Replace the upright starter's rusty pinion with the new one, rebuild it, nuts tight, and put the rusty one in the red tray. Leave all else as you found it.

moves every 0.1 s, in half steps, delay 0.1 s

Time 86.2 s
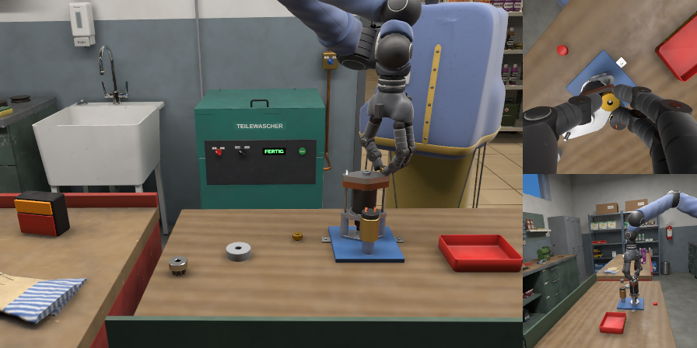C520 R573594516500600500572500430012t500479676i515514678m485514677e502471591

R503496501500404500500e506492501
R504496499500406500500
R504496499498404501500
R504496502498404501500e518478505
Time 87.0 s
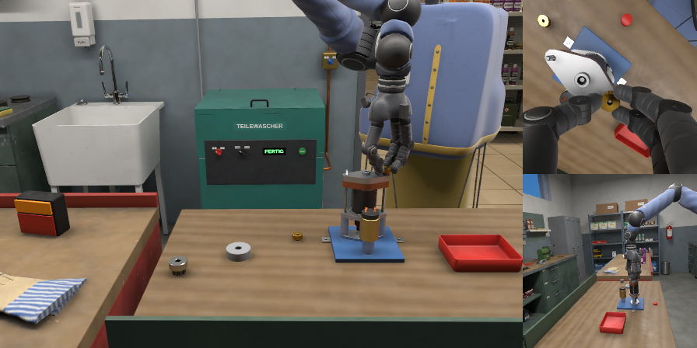C520 R573593516500600501580500560012t500479676i515514678m485514677e508462593

R504496502500396500500
R504496502500396500500e527470504
R504498502500396500500
R504496502498394501500e528472505
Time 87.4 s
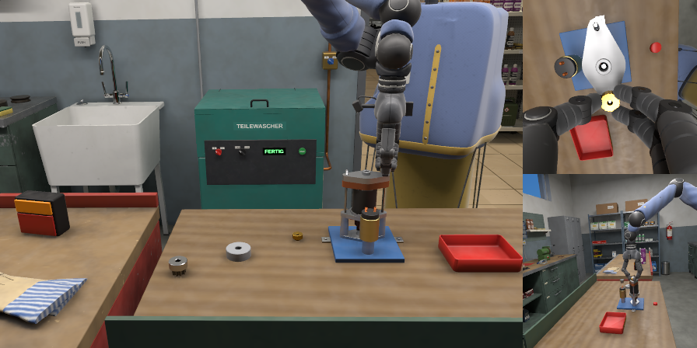C520 R573593516500600501518499598012t500479676i515514678m485514677e513455594

R504498502500394500500
R504498502500396500500e529474504
R503498501500396500500
R504498502500396500500e532472505
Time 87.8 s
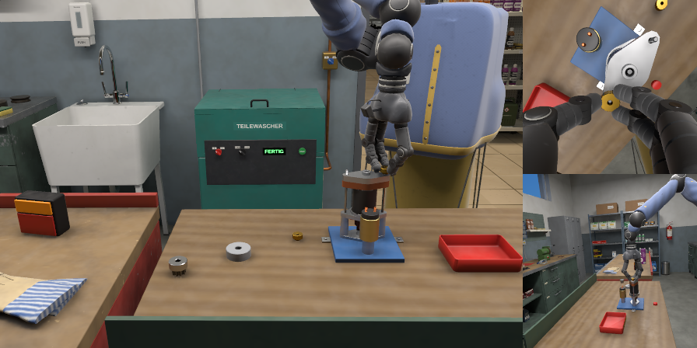C520 R573593516500600500453500588012t500479676i515514678m485514677e520449596

R504498502500394500500
R503498501500394500500e534474504
R503498501500396500500
R503498501500396500500e536476503
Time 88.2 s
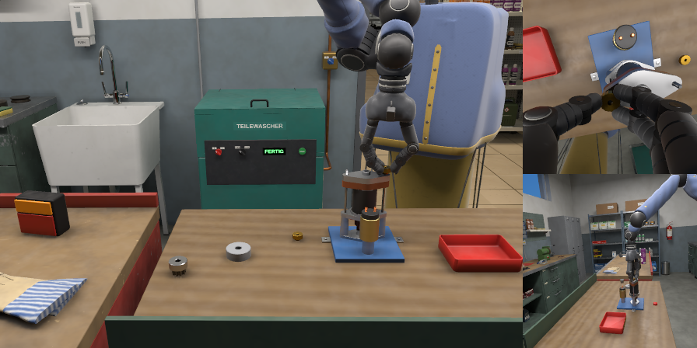C520 R573593516500600500405499532012t500479676i515514678m485514677e527443597

R503498501500396500500
R503498501500396500500e539478500
R503498501500396500500
R503498501500396500500e542480501
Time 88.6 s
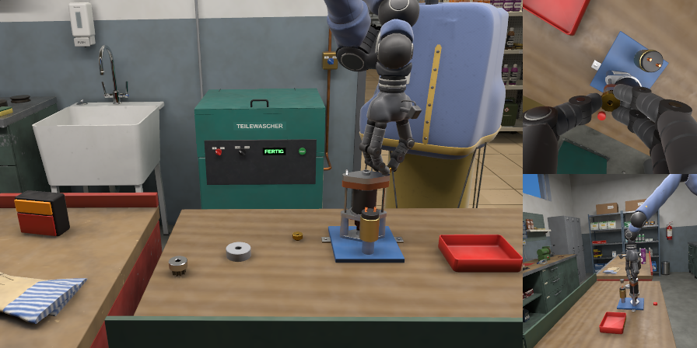C520 R573593516500600500409500458012t500479676i515514678m485514677e536437598

R503498501502420499500
R503498501502462499500
hold
hold
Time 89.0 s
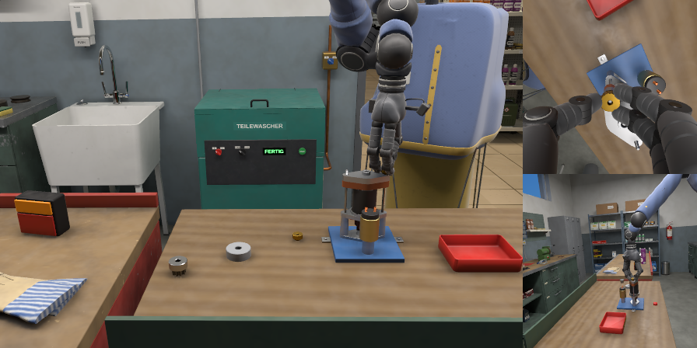C520 R573593516500600501444500417012t500479676i515514678m485514677e542434598

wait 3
R503500501
hold
hold
R503498501t500515494i500488495m500489496
R503496501500502500500t500504499i500496499m500497499
R503494501500506500500t500499500i500501500m500501500
R503490501500516500500t500498500i500502500m500502500
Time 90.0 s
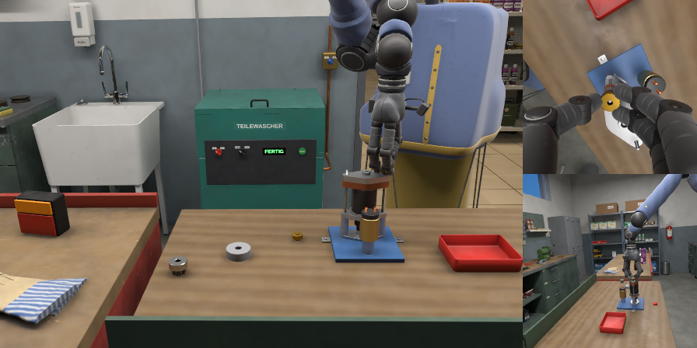C520 R573593516500600500444500417012t500479676i515514678m485514677e542434599

R506492501500548500500t500497500i500503500m500503500e431538494
R504494502500582500500t500496500i500505500m500505500e396564488
R500498500500600500500t500495500i500510500m500508500
R500498500501604502500t500499500i500510500m500508500
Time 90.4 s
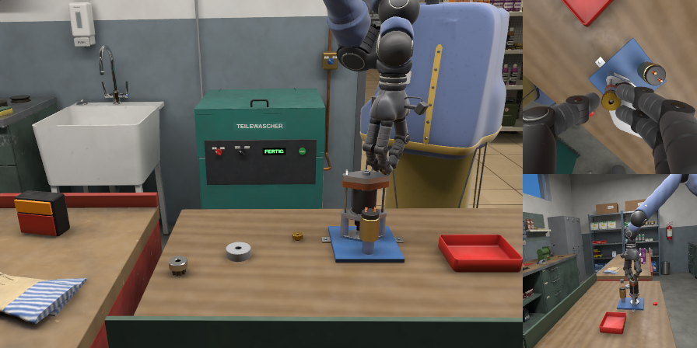C520 R574592516500600500426500433020t500476676i515517678m485519678e530440598

R507496500501604502500i500506500m500505500
R508498502501604502500t500501500i500501500
R503498501500602500500
R501500502500604500500e468532492
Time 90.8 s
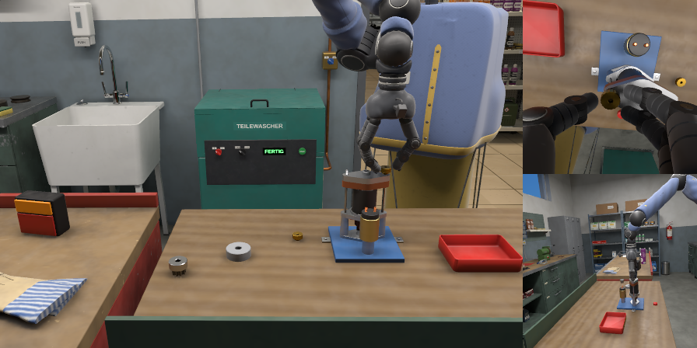C520 R573592516500600500401500511030t500473676i515526678m485526678e521447597

R501500502500602500500
R504498499501604502500
R504498499501602502500
R504498499501604502500e476530490
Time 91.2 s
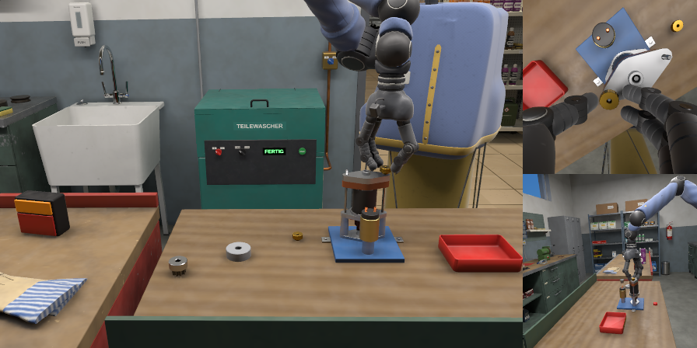C520 R573592516501600500428500569029t500473676i515525678m485526678e514454595

R503498501500604500500
R503498501500604500500e477530494
R503500501500602500500
R506498501501602502500
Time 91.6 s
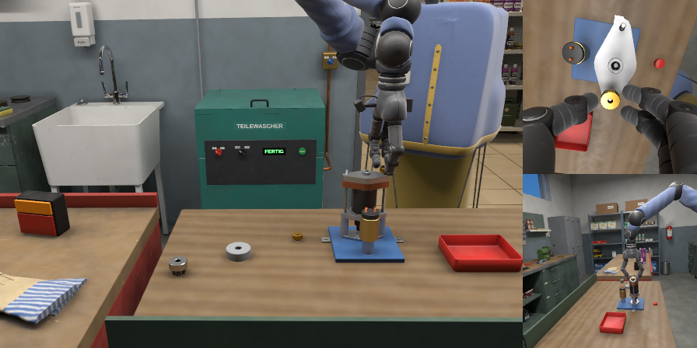C520 R573592516500600500504500600029t500473676i515525678m485526678e509460594

R504498502501602502500e479532490
R503498501500602500500
R503498501500596500500e488518496
R503498501500594500500e498508497
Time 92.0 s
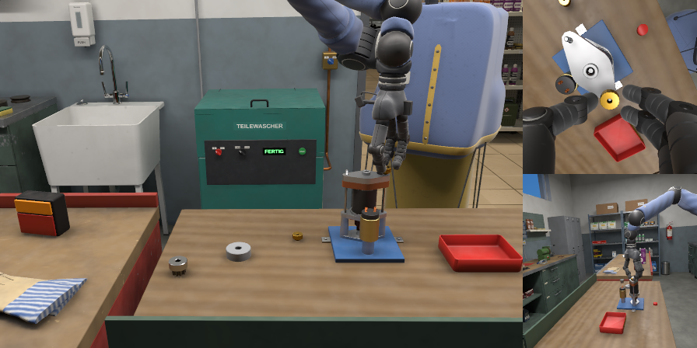C520 R573592516500600500570500571029t500473676i515525678m485526678e504466593

R504496499501596502500
R503498501500600500500e486526493
R503498501500602500500
R503498501500602500500
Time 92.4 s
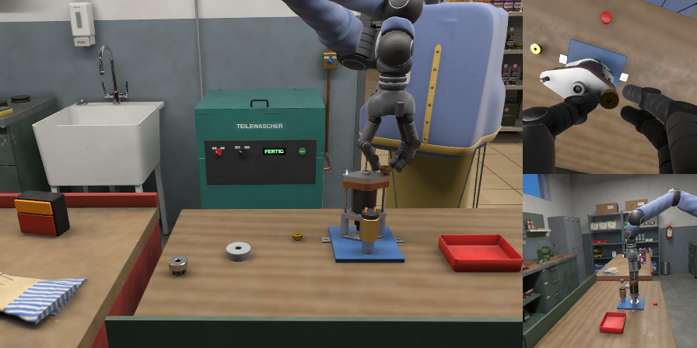C520 R573592516500600500598500518029t500473676i515525678m485526678e503469592

R503498501500602500500e486530493
R503500501500600500500
R503498501500600500500
R503498501500600500500e487528492
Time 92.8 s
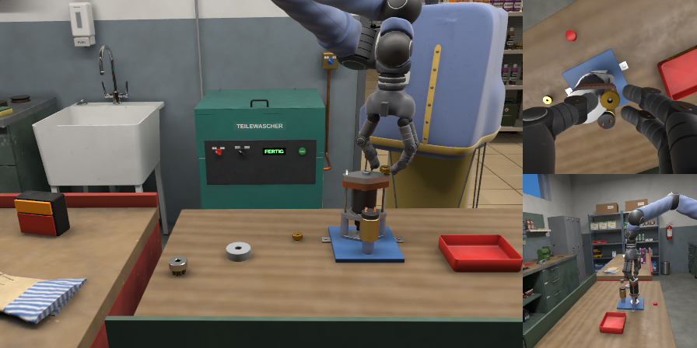C520 R573592516500600500580500440029t500473676i515525678m485526678e500475591

R503498501500594500500
R504498499500562500500
R504500502500524500500
hold
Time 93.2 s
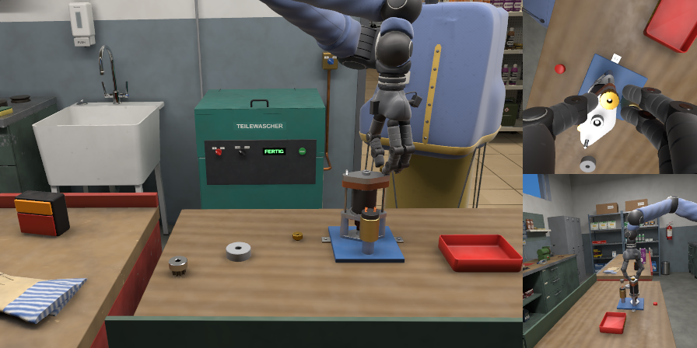C520 R573592516500600500530500405029t500473676i515525678m485526678e497480589

hold
R503500501t500503500i500497500m500497500e507490500
R503504501501498502500t500505500i500495500m500495500e513482501
R503504501501496502500i500495500e514478503
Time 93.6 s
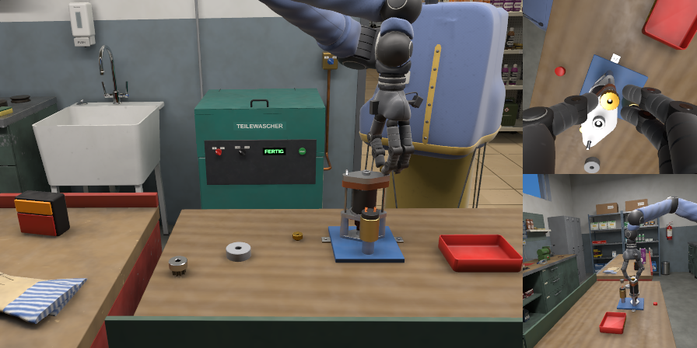C520 R573593516500600500528500404029t500474676i515525678m485525678e497479590

R503502501500496500500t500505500i500495500m500495500e509482503
R502496499500496500500t500499500i500495500m500495500e505488504
R503498501500496500500i500495500m500495500e500498500
R504498499500496500500t500499500i500495500m500495500
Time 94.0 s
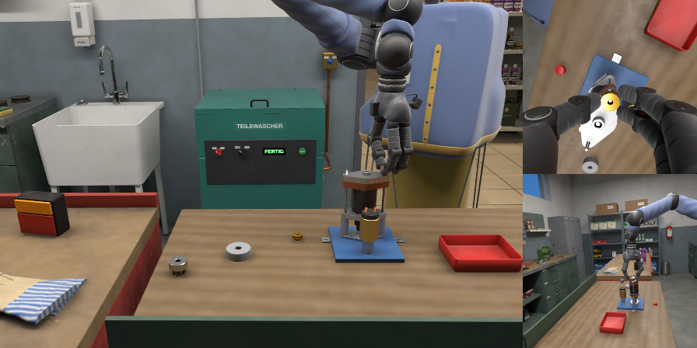C520 R573593516500600500531500405019t500477677i515519678m485519678e500474590

R504498499500494500500i500495500m500495500
R503498501500484500500i500500499m500495500
R503498501500466500500t500505498i500497498m500498499
R504498502500438500500t500514495i500490496m500492497e508486504
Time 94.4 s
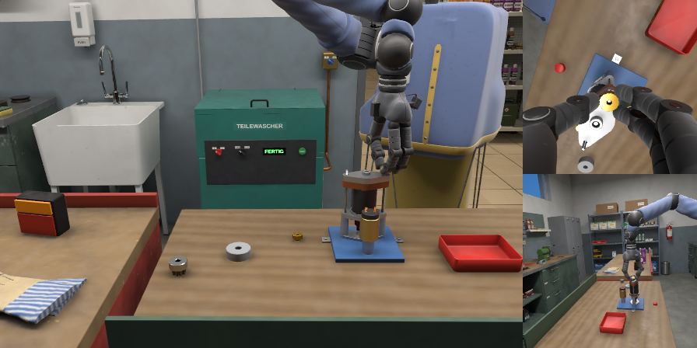C520 R573593516500600500537500407017t500476677i515515679m485515678e500474590

R504498502500414500500t500519493i500486495m500489495
R504496502500404500500t500519493i500485495m500487495
R503498501500400500500t500520491i500484493m500485493e515476504
R503498501500402500500t500522490i500482492m500483492e509484503
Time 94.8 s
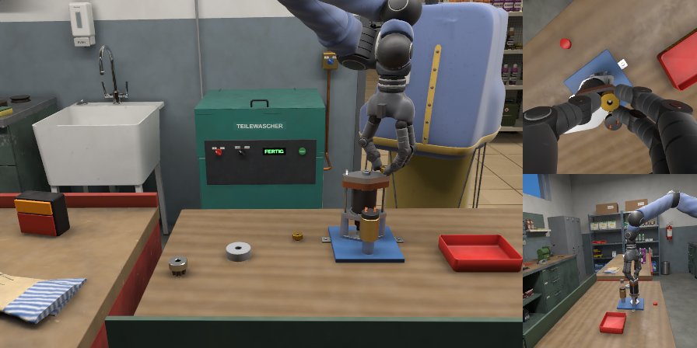C520 R573593516500600500580500440013t500478676i515514678m485514678e502470591

R503496501500404500500
R503496501500408500500t500522490m500484493
R503496501498404501500
R504496502498400501500
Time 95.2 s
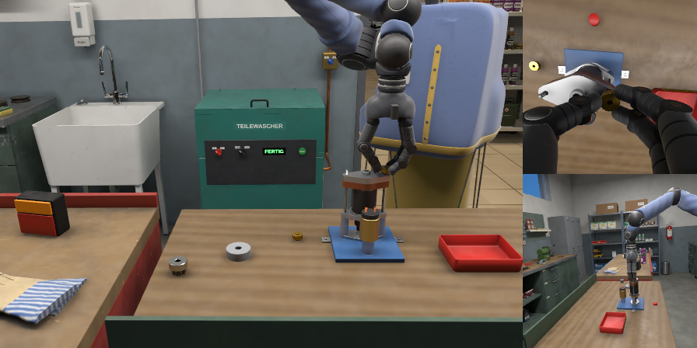C520 R573593516500600501600500505012t500479676i515514677m485513677e505466592

R503496501500400500500e519474504
R503496501500400500500
R504496502500400500500
R504498502500398500500e524472503
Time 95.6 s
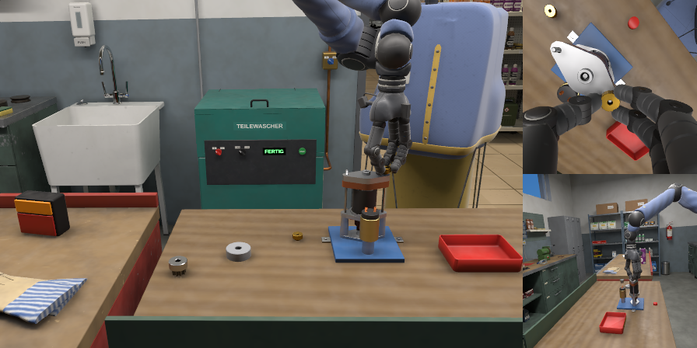C520 R573593516500600500572500570012t500479676i515514677m485513677e509461593

R503498501500398500500
R503496501498396501500
R503498501498396501500e526474507
R503498501500396500500
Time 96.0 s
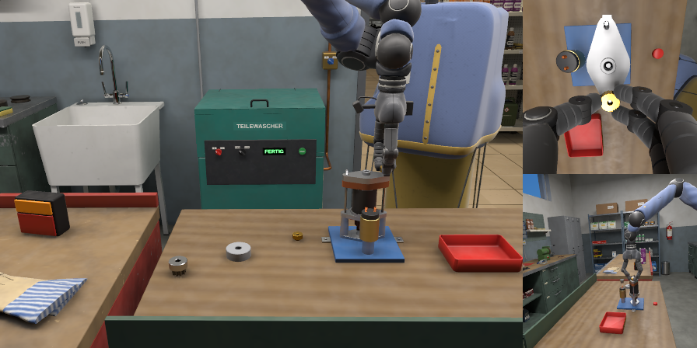C520 R573593516500600501505499600012t500479676i515514677m485513677e514455594

R503496501500394500500e529472504
R503498501500394500500
R503498501500396500500e532472505
R503498501500396500500
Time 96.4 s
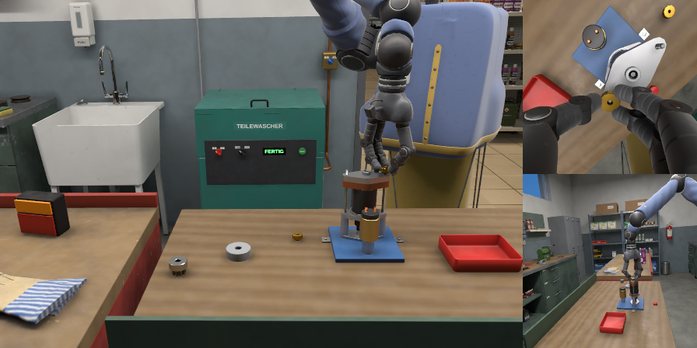C520 R573593516500600501435499576012t500479676i515514677m485513677e520448595

R503498501499396498500
R503498501499396498500e532474505
R503498501500396500500
R503498501500394500500
